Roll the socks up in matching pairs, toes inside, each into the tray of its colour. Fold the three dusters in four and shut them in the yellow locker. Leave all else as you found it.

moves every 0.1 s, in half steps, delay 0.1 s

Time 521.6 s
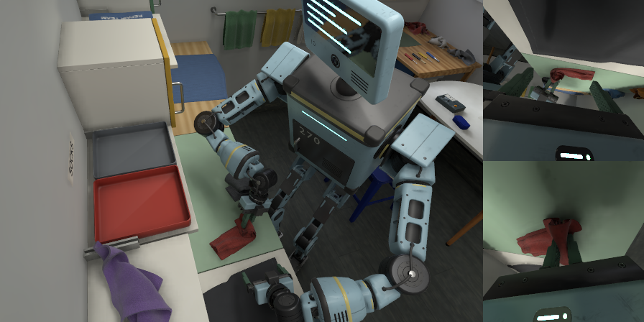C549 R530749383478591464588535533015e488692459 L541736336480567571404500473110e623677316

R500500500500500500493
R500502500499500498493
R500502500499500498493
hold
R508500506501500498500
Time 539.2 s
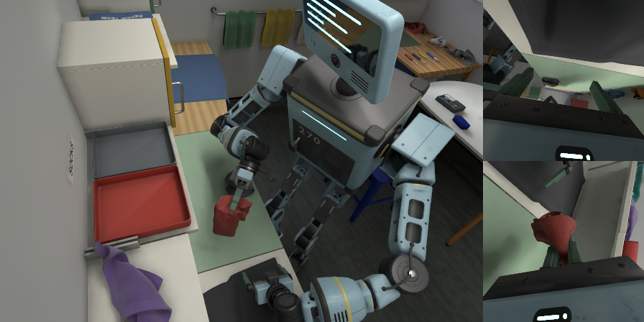C549 R513701371467551420490414449014e504712476 L541736336480567571404500473110e623677316

R485418490487520500500e494482437
R479418492488520501500
R477422492488520501500
R474424491487520500500
R472426491487520500500e492470446
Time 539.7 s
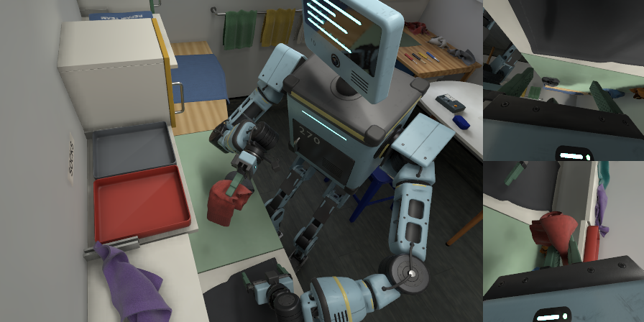C549 R508678369452542423483409461014e503708459 L541736336480567571404500473110e623677316

R471428492488520501500e489464449
R468430491488518501500e490464453
R466430491494514500500e488458453
R462428490499510498500e484450455
R453428489501510498500e482446460
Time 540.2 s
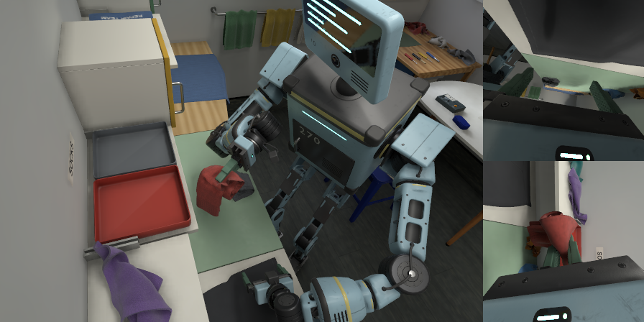C549 R500658367440535428478406473014e501698445 L541736336480567571404500473110e623677316

R445436489501510498500e480448468
R440448489499508498500
R440464489501506498500
R439482491505504494500
R439498493507502489500
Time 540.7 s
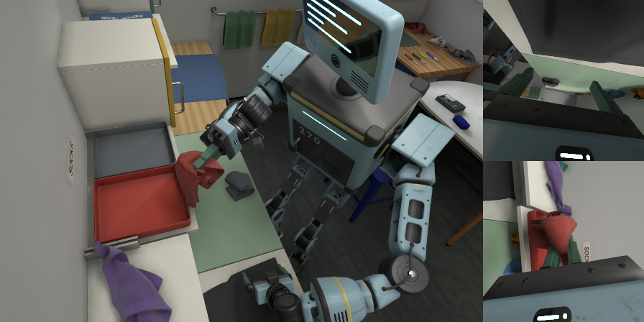C549 R485643363436538434474407472014e496685437 L541736336480567571404500473110e623677316

R436504494509502489500
R431506493509502489500e480478510
R430508496509500489500
R430510498509500489500
R458506498
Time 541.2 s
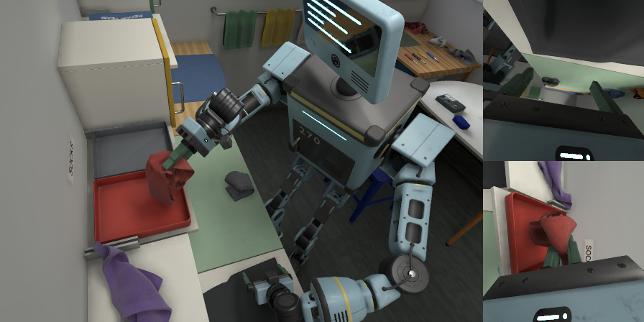C549 R467644361439550438465413464014e491680439 L541736336479567571404500473110e623677316

R487502500501500498500
R501500502
hold
hold
hold
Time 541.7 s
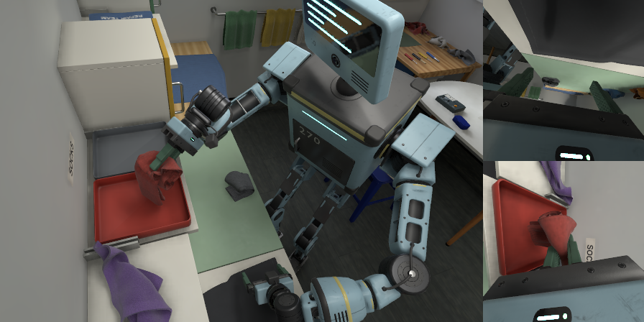C549 R462644361441553439463415462014e490678439 L541736336479567571404500473110e623677316

R500506500502504499500
R498510499
R498512499499504498500
R498512501499504498500
R498510501501504498500
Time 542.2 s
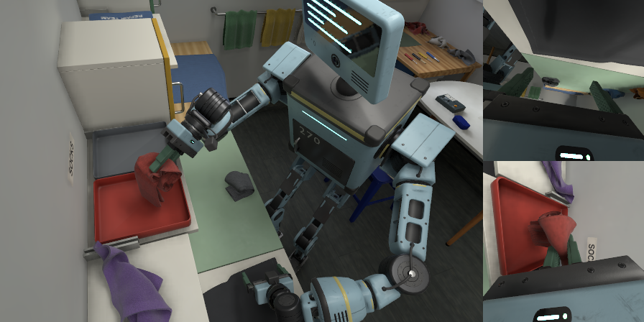C549 R461646361439553441462415463014e491679439 L541736336480567571404500473110e623677316

R498510499501506498500
R498510499
R496512499500504500500
R496510499500504500500
R496512499499504498500
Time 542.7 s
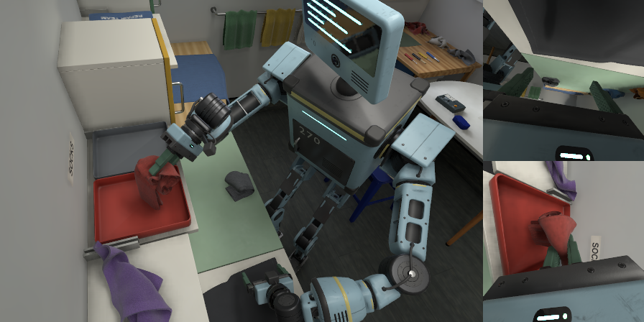C549 R460649361438554443460416463014e491681439 L541736336480567571404500473110e623677316

R496512499501504498500
R496510499501504498500
R497508497499504498500
R497510497
R494510495
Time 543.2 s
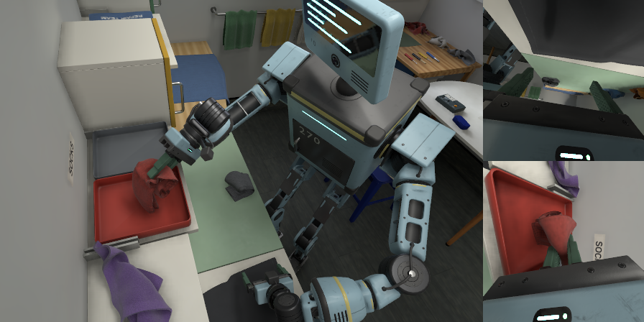C549 R459652361436555446458416464014e492682439 L541736336480567571404500473110e623677316

R493508496
R494508495501500498500
R494510495
R494508495
R495508497
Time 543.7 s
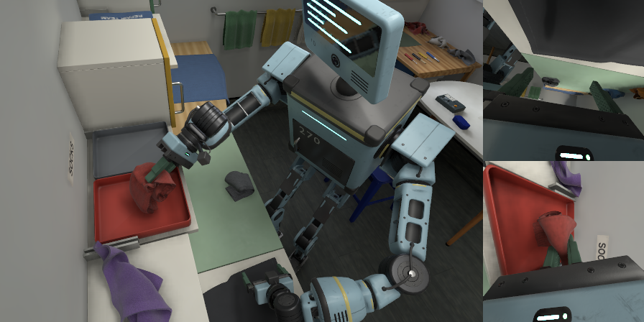C549 R458654359436555446458417464014e492683440 L541736336480567571404500473110e623677316

R494508495
R492508494
R494508493
R494508495501500498500
R494508495
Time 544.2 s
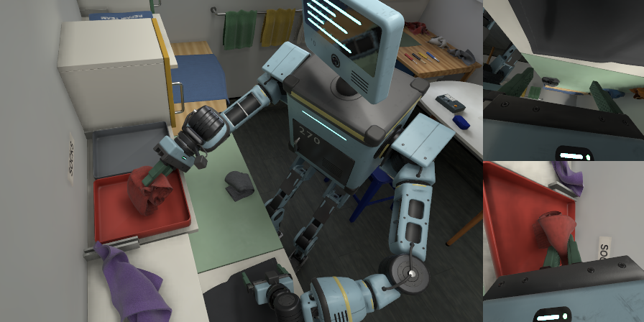C549 R456657358436555446458417464014e493683440 L541736336480567571404500473110e623677316

R492506494
R492508494
R494506493
R494506495
R494506495e497496503
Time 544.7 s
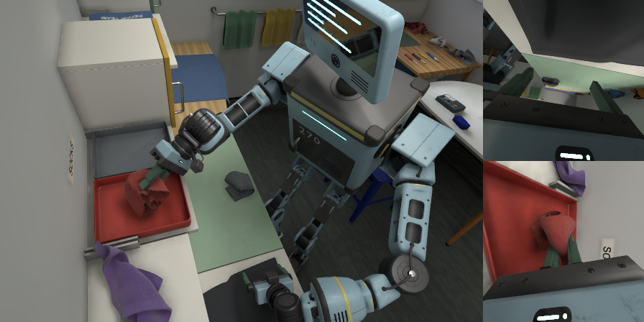C549 R454659356437556447457417463014e493683439 L541736336480567571404500473110e623677316

R492508494501502498500
R492506494
R494506493
R494506493
R494506493
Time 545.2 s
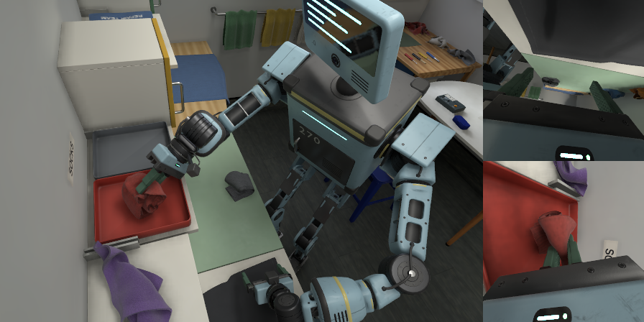C549 R452661355437557447457418463014e493683439 L541736336480567571404500473110e623677316

R494508495501500498500
R493508496
R492506494
R494506493
R494506495
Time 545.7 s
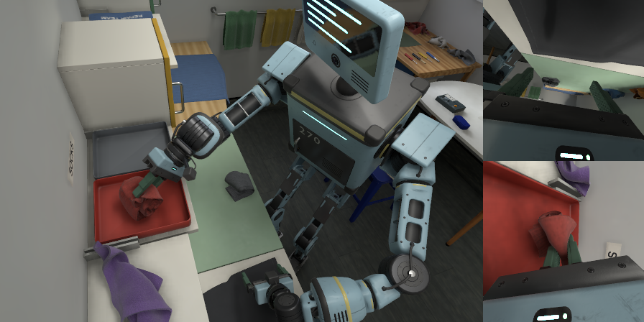C549 R450663353438558447456418462014e493682439 L541736336480567571404500473110e623677316

R493508496501500498500
R492508494
R494506493
R494506495
R493506496501500498500
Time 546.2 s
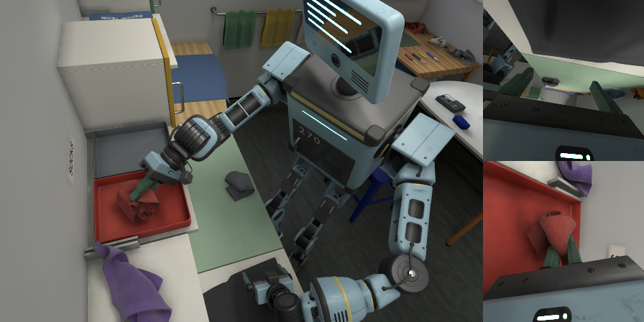C549 R449664351438558448456419462014e493682438 L541736336480567571404500473110e623677316

R492508494
R494506493
R494506493501502498500
R493506496
R493506496
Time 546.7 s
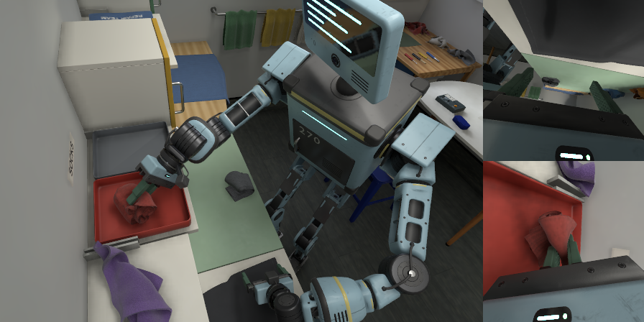C549 R447666350439560448455420461014e494681437 L541736336480567571404500473110e623677316

R494506495
hold
hold
hold
R507504504499500498500
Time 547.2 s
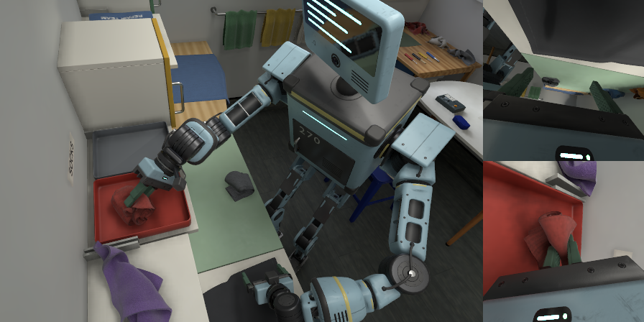C549 R446667349439560449454420461014e494681437 L541736336479567571404500473110e623677316

R513508509499498498505
R509506508
R503502503502500499510
R500500500502500499507
R499498498499500498507
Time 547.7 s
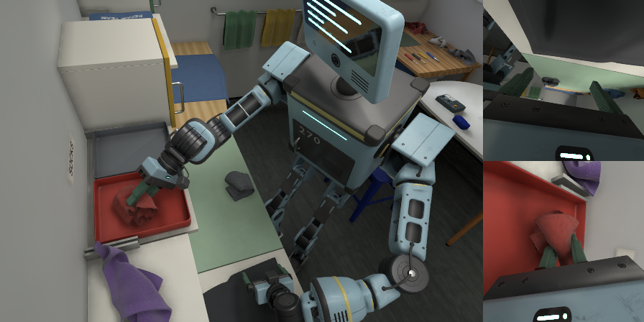C549 R447668350439560448455420460023e494683438 L541736336480567571404500473110e623677316

hold
R501496502500500500513
R509492508
R517484514500500500504
R527476521e492500509
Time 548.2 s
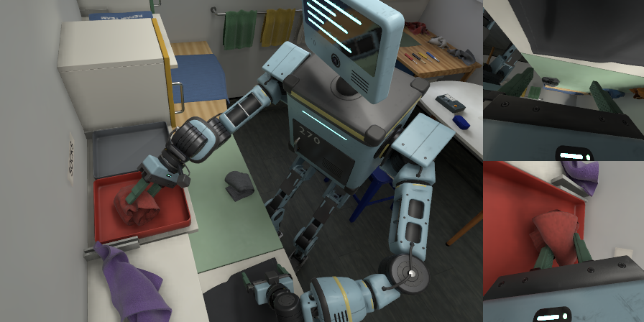C549 R449667351440561448454420461040e494683438 L541736336480567571404500473110e623677316

R536468529500500500505
R542458536499500502500
R547446540497500505505
R550448543497500505500
R552456543495500506503
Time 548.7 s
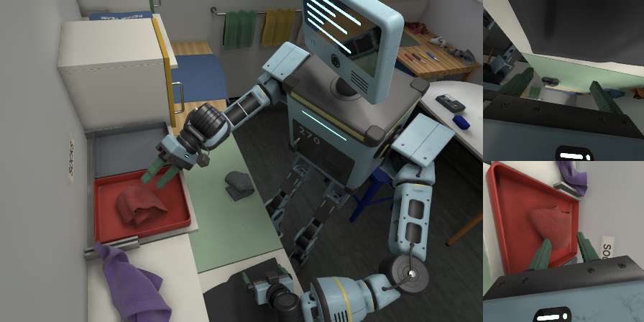C549 R459655361438558447456419462050e492683440 L541736336479567571404500473110e623677316

R550472542495500506500e497504509
R547488538497500503504e498508513
R544496535497500503500
R541498534497500505503
R539498532497500505500e497510511
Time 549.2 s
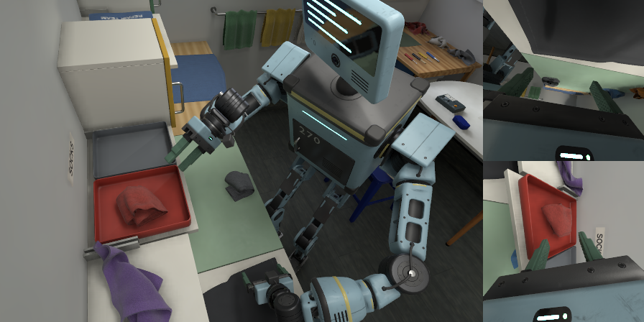C549 R472650371436553444460415466060e492685442 L541736336479567571404500473110e623677316

R533498528497500503500e477490528
R519500515e474482526
hold
R500502500
hold
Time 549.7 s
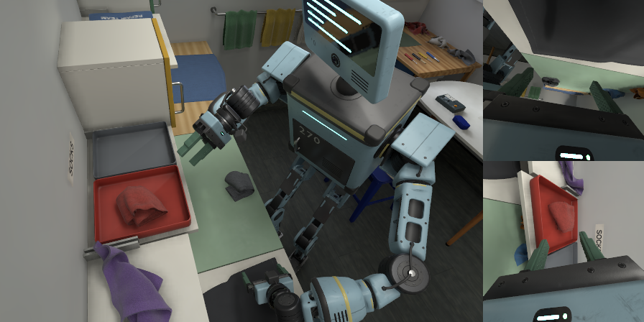C549 R478649376435550444462414467060e489684447 L541736336480567571404500473110e623677316

R504504501501500502495
R522532504501496512500
R541564505502492522491
R543576506504490528500e508552556
R540574507506490527500e505542559
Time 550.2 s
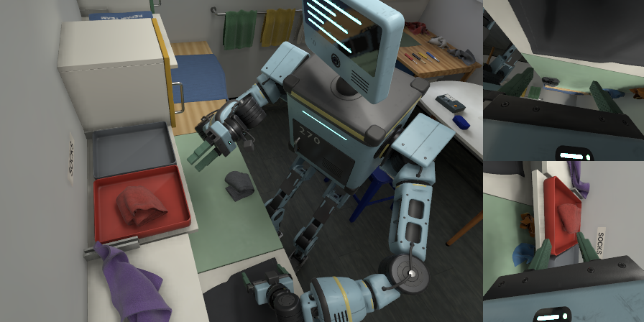C549 R484659377431543442473410465050e490689451 L541736336480567571404500473110e623677316

R532578509514488519500e504532555
R526580511522486512500e502524548
R520582513526484511500e501520546
R517584514528486510500e501516546
R515582514529486512500e500510544
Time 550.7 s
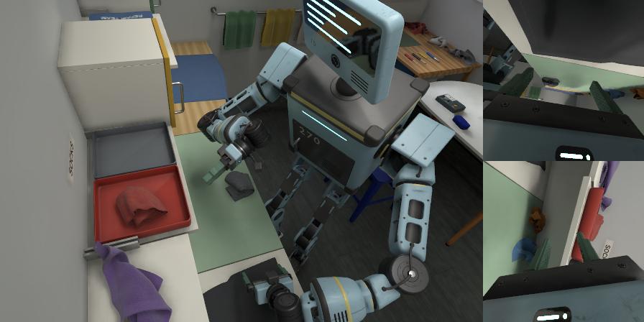C549 R491678380432541440492414450050e491698466 L541736336480567571404500473110e623677316

R513580515529486512500e500508542
R511580516528486510500e499508540
R510572518526486511500e498504534
R510564520528486510500e498500530
R511558517528484509500e499498523
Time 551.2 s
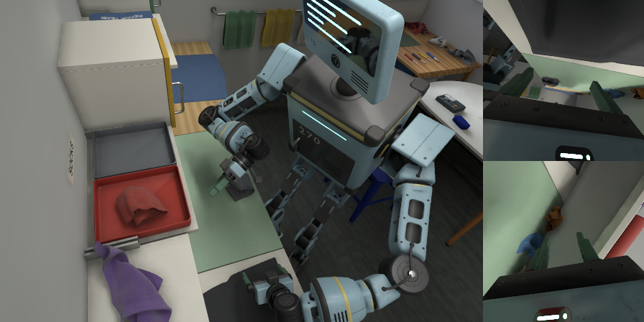C549 R495701385434550443511432427050e491700477 L541736336480567571404500473110e623677316

R512554519526484503500e496496522
R511554524526486496500e494496523
R510548528527486494500
R509544531527486494500
R510544533527486494500
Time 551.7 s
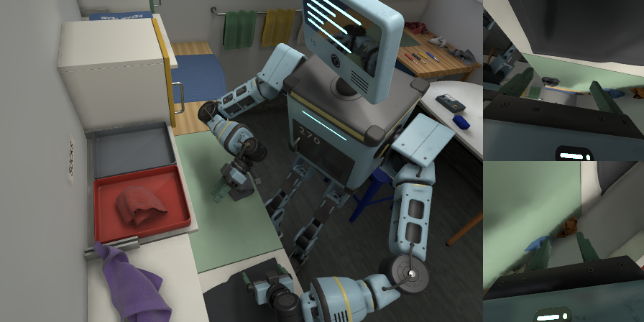C549 R498716391442563449523453415050e490699483 L541736336479567571404500473110e623677316

R506542534525486495500
R506538536525486495500
R507536538527486494500
R507534538527486494500e489482518
R504530536527486494500
